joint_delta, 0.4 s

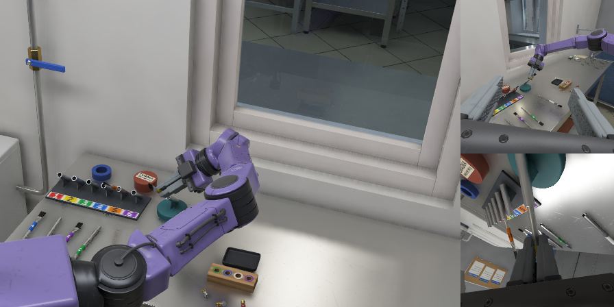R joints 105 64 52 56 134 90 12, 574 -451 111, 24 71 -66, -85 -17 -50, 8. L joints 138 56 44 119 46 -39 68, 466 37 342, 13 -99 -7, -98 -12 -18, 94. Torso joints 749. Camera -910 -83 1243, 78 -28 -55, -30 -95 6

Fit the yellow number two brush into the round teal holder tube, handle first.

R423435510375537547430492 L500500500500500500500500
